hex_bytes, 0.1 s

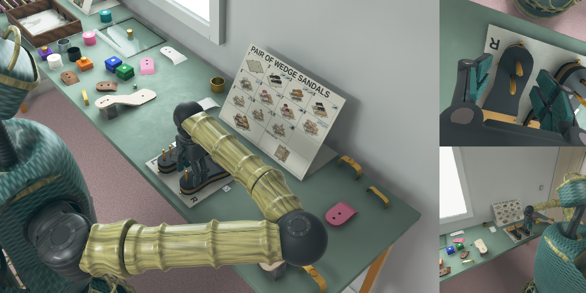R -83 1063 967, 0 100 0, -65 0 76, 71. Base. Camera 1138, 0 70 71, 100 0 0

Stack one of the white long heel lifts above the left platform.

72A7A97967FF7FE8FF5DD800800800
